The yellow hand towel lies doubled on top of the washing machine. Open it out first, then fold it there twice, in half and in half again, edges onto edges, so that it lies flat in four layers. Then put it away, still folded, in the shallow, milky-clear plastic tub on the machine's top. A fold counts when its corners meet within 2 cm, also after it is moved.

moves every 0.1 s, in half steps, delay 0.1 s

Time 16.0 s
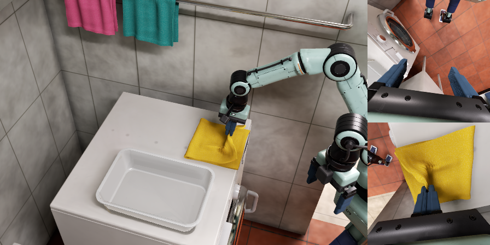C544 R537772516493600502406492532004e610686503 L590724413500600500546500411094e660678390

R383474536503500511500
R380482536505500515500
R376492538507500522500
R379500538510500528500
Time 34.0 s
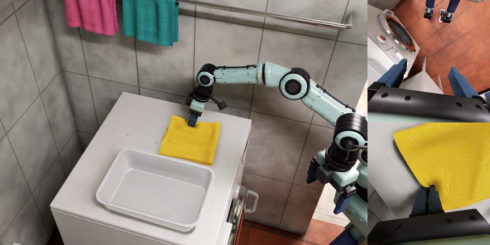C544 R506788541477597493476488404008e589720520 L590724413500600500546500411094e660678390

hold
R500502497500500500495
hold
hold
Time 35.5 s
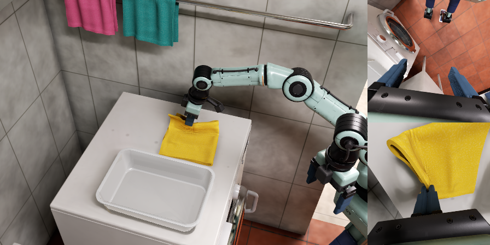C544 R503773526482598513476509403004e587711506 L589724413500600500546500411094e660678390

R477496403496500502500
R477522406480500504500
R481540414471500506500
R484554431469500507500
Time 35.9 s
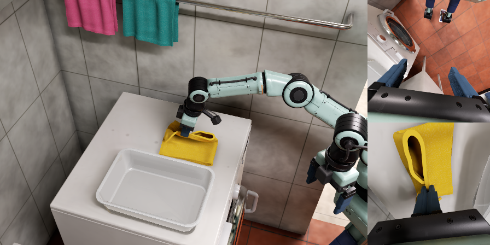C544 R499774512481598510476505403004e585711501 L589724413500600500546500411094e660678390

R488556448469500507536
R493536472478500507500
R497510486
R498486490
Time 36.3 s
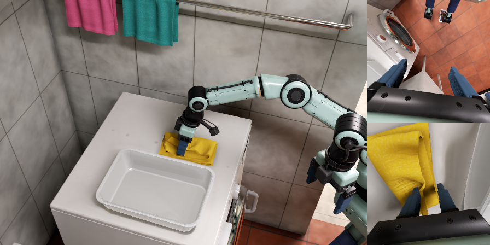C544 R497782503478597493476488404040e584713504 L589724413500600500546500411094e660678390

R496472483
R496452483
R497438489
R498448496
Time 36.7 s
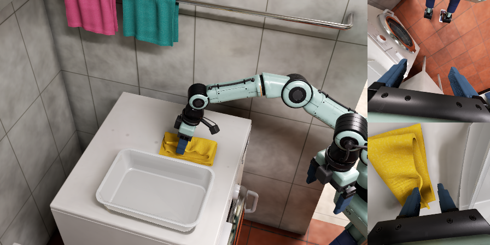C544 R497775501477597493476487404040e585712502 L589724413500600500546500411094e660678390

hold
hold
hold
R500526511508500491500
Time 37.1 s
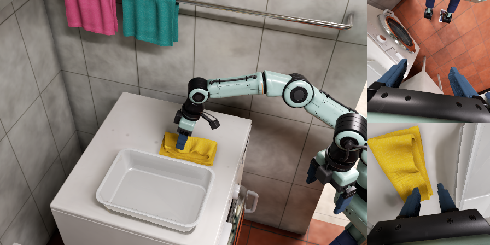C544 R497771500477597493476487404040e585711501 L589724413500600500546500411094e660678390

R501552520516500485503
R502568521518500484500
R499562516512500490500
R500552508507500495500
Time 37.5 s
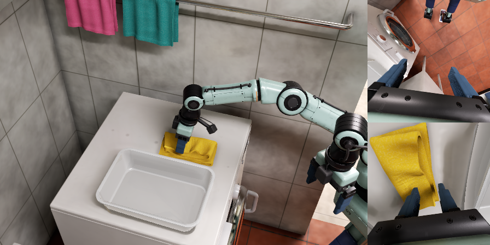C544 R497781504485599501475498403043e580718499 L589724413500600500546500411094e660678390

R503542503
R522530493500498494500e508490512
R543514488498500490500e518472516
R559504480498500485500e522462515
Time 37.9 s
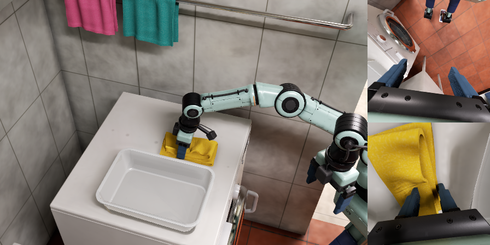C544 R500786503488599502476499403043e581718500 L589724413500600500546500411094e660677390

R564502480498500485500
R566502479496500483497
R560504482496500483508
R543504488498500487510
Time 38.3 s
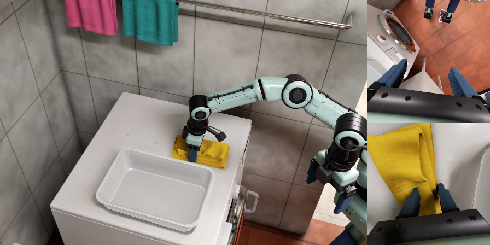C544 R510787500496600501475500403040e584712502 L589724413500600500546500411094e660677390

R522502493
R507502498499500499490
hold
hold
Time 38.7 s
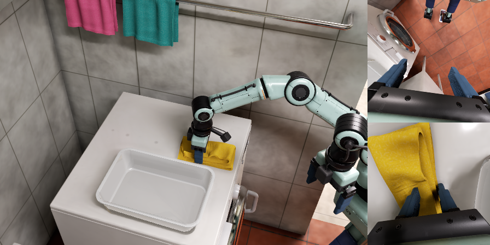C544 R514787499500600500475500403042e586709502 L589724413500600500546500411094e660677390

hold
hold
R502502504500500500490
R502502510500500500490
R502500515500500500490
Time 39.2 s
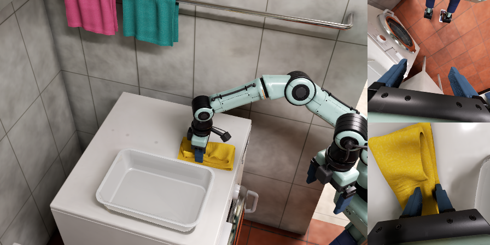C544 R514787499500600500476500403032e586709502 L589724413500600500546500411094e660677390

R502500518500500500490
R505500518500500500490
R504500517500500500490
R503500511500500500490
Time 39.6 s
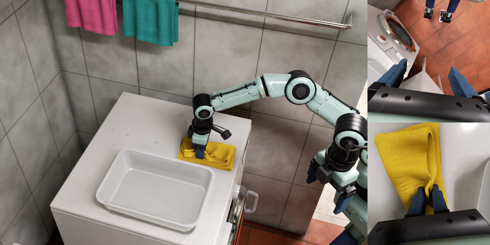C544 R515787502500600500476500403012e587709503 L589724413500600500546500411094e660677390

R502500507500500500494
R500500503500500500495
R500496503
R502478507
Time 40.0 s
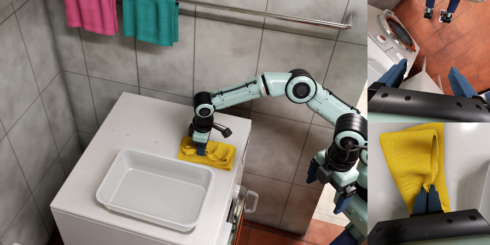C544 R515786503500600500476500403007e587708504 L589724413500600500546500411094e660677390

R503458514
R502460513
R502476507
hold
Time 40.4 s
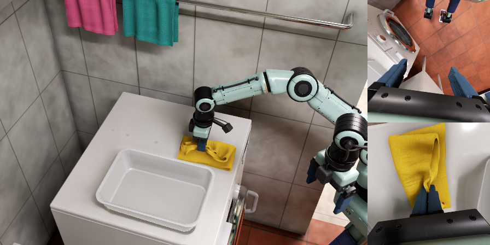C544 R515781505500600500476500403007e589706504 L590724413500600500546500411094e660677390

hold
hold
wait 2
R505484521515500495500
R512468546529500492500
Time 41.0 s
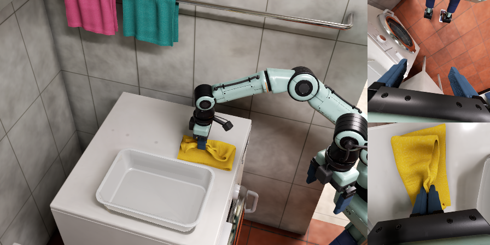C544 R515780505500600500476500403007e589706504 L589724413500600500546500411094e660677390

R517456573532500492500
R522460588527500495500
R524478595517500496500
R524498598
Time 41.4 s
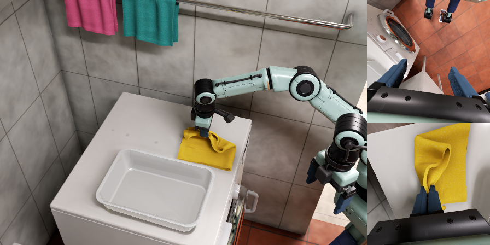C544 R519773520504598518476519405007e590704504 L589724413500600500546500411094e660677390

R524522592504500498500
R521536584
R517548567
R514550550501500499533
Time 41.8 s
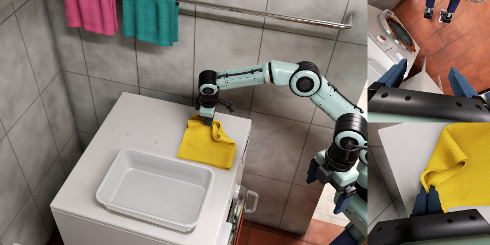C544 R522777533505598520476521405007e591705508 L589724413500600500546500411094e660677390

R508532529
R503506514
R502480513
R505470518499500501500
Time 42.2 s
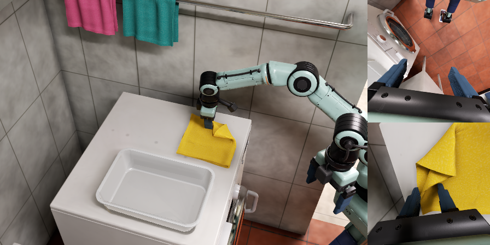C544 R524781539506598520476521405040e591706510 L589724413500600500546500411094e660677390

R505468518489500503500
R502472513478500507500
R500474506468500508500
R500474500464500510500
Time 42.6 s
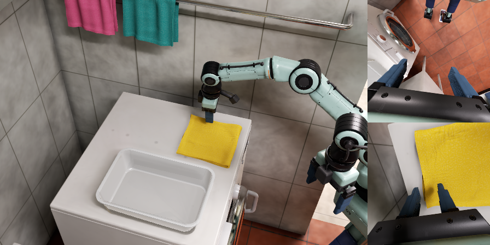C544 R524776541503599510476510403040e593706513 L589724413500600500546500411094e660677390

R500472500464500510500
R500474500465500509500
R500480500475500507500
hold
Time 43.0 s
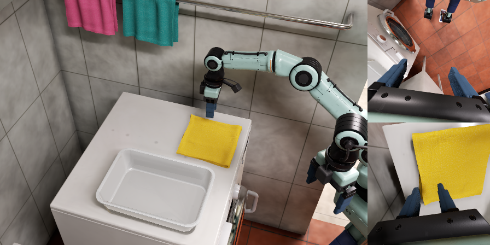C544 R524772541497599490476489404040e595708519 L589724413500600500546500411094e660677390

hold
hold
R486528512513506495500
R476554524525510490503
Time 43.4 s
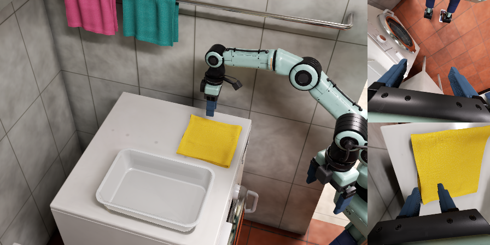C544 R524772541497599489475489404040e595709519 L590724413500600500546500411094e660677390

R469574528532512489500
R473570524529512492500
R482562516
R492552506510504498487
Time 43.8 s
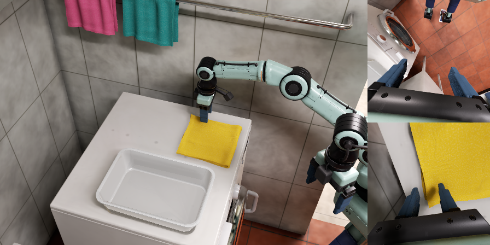C544 R519784546503600506468506405043e588718516 L589724413500600500546500411094e660677390

R494536497
R497518489500500500483
R495506485
R496504483500500500491
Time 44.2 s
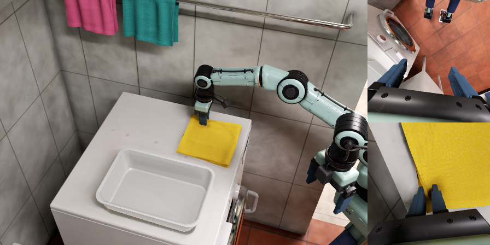C544 R519788545503600507468508406018e587719516 L589724413500600500546500411094e660677390

R495504482500500500491
R495502482
hold
hold
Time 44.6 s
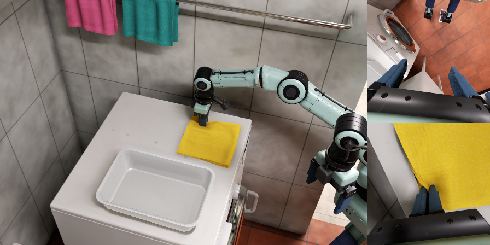C544 R518788542503600507468508406009e586718514 L590724413500600500546500411094e660677390

hold
R501494499
R506458497
R510424495
R508426497500500500495
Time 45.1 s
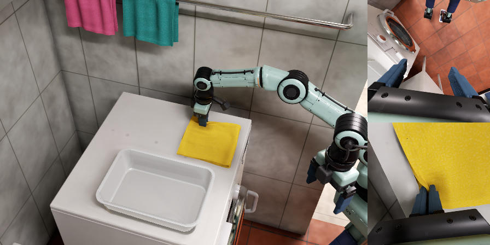C544 R518785542503600507468508406008e587715514 L589724413500600500546500411094e660677390

R506458497
hold
hold
hold
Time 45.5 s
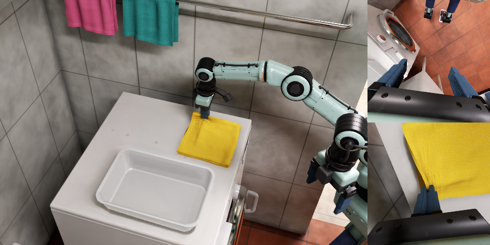C544 R519777541503600507468508406004e588714513 L589724413500600500546500411094e660677390

hold
hold
hold
R510512498
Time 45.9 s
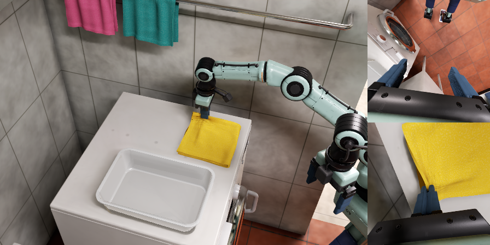C544 R519778541503600507468508406004e588714513 L589724413500600500546500411094e660677390

R520526496
R521540500e516486515
R512544505500500500536
R503530508
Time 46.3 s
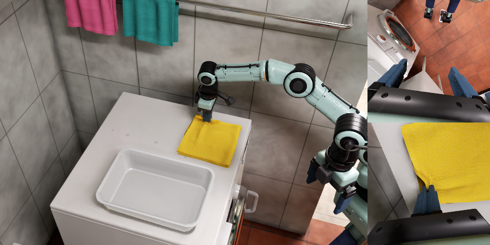C544 R522782541503600507468508406004e590711514 L590724413500600500546500411094e660677390

R499508507
R502484510
R505468513
R505442515
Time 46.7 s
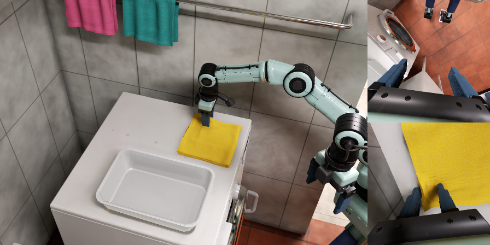C544 R522782543503600507468508406040e591712515 L589724413500600500546500411094e660678390

R502424510
R502434504
hold
hold
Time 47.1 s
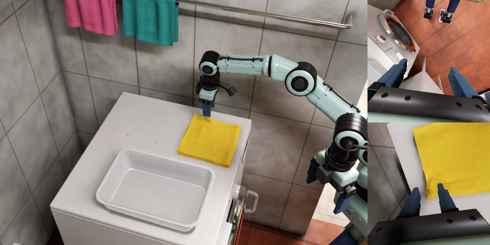C544 R522772544503600507468508406040e591710515 L589724413500600500546500411094e660678390

R500500500
hold
R498500493
R492502458
R485502419501502499500
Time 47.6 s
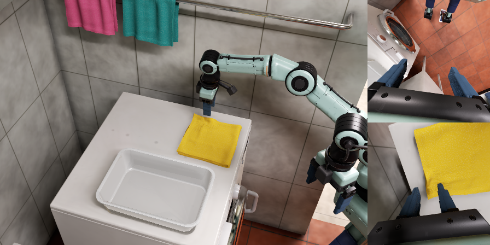C544 R522772543503600507468508406040e591710514 L589724413500600500546500411094e660678390

R479502386504502498500
R478502376504502498503
R477502374504502498500
R478502376504504498500
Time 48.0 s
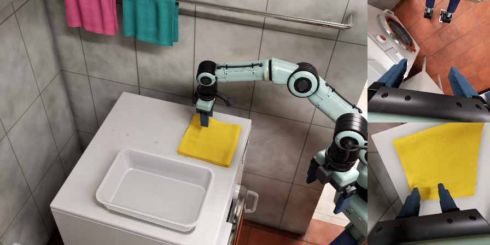C544 R519772525504600509467510406043e590706506 L589724413500600500546500411094e660678390

R478502376
R479504383503504500500
R486502417
R492502458
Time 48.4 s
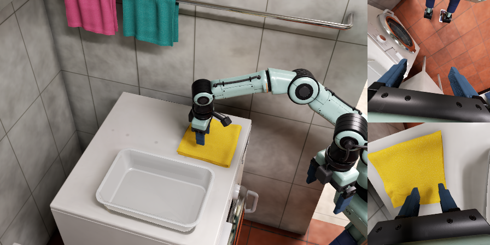C544 R516773506504599511466512407043e587706499 L589724413500600500546500411094e660678390

R498500490500500500500
hold
hold
R501530501500498500500
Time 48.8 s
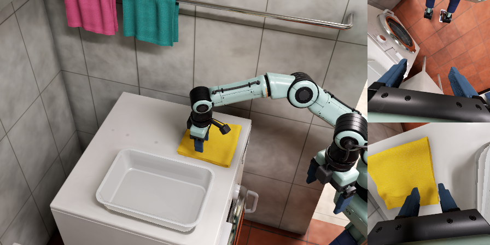C544 R515773501504599511465512407043e586706497 L589724413500600500546500411094e660678390

R504558501500496500500
R506576503
R503568503
R501558501499498501500
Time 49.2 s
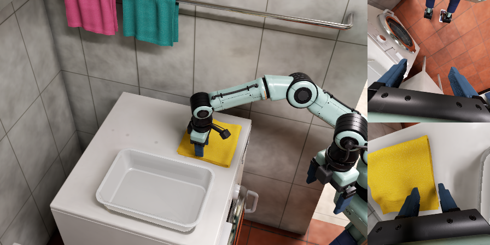C544 R515782501504599511467512407043e586708498 L589724413500600500546500411094e660678390

R501546501499498501488
R503530506
R503514511500500500484
R505504515
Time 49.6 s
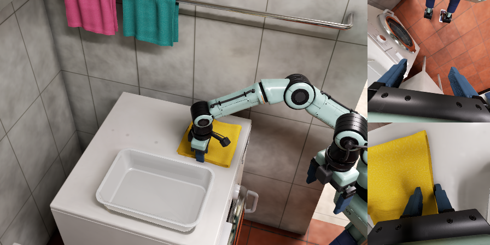C544 R515789501504599511467512406031e585709498 L589724413500600500546500411094e660678390

R506504517500500500491
R507504520500500500491
R506502517500500500494
R503502514500500500494
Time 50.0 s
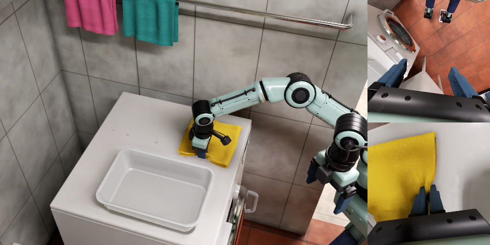C544 R516789504503599511467512406011e586709499 L590724413500600500546500411094e660678390

hold
hold
hold
hold
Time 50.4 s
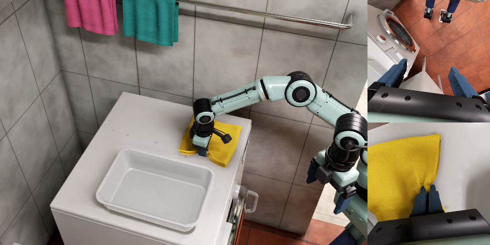C544 R517789505503599511467512406009e586708500 L590724413500600500546500411094e660678390

R503486508497500500500
R506468517493500502500
R508454524489502503500
R508452524489500503500
R505466515
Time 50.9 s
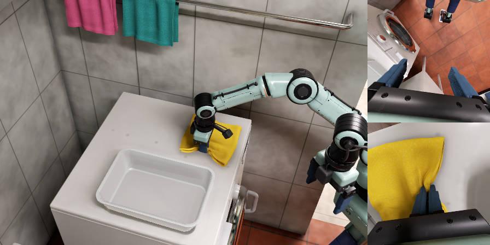C544 R518784508502600507467507406008e589705503 L589724413500600500546500411094e660678390

R502482507
hold
hold
hold
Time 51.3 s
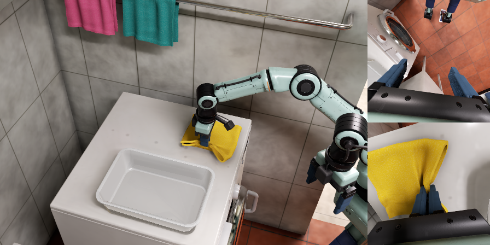C544 R518780510502600505467505406008e590704503 L589724413500600500546500411094e660678390

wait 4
R508482524489502503500
R516466547478502507500
R524454571469502510500
R525458577469500510500
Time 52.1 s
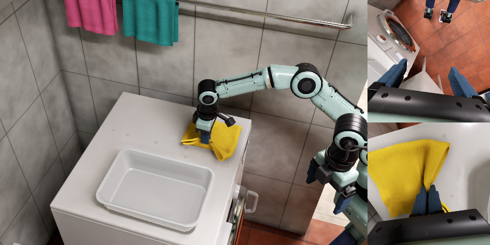C544 R520777514499600498466498406008e594702508 L589724413500600500546500411094e660678390

R526476584485500505500e528498547
R528498588504500498500
R529522586521500492500
R526538578528500490500
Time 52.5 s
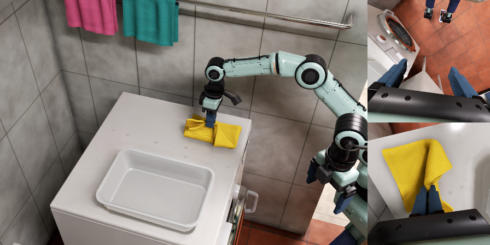C544 R524774529497600491467490406008e597702514 L589724413500600500546500411094e660677390

R521550563531500490500
R513554545529498492500
R510540525522498493500
R503520511
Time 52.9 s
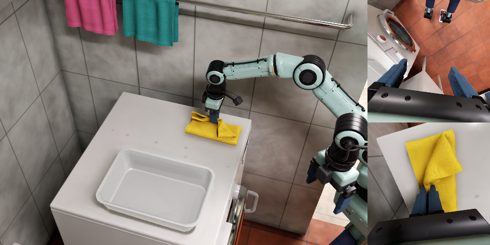C544 R528781539502600506467506406008e596703514 L589724413500600500546500411094e660677390

hold
hold
hold
hold
R500496500500500500532
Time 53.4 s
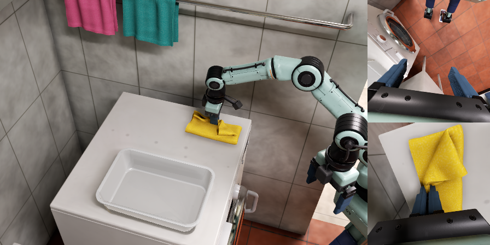C544 R528783540504599511468512406008e595704513 L589724413500600500546500411094e660677390

R501490501
R506480508
R512472514
R512452516
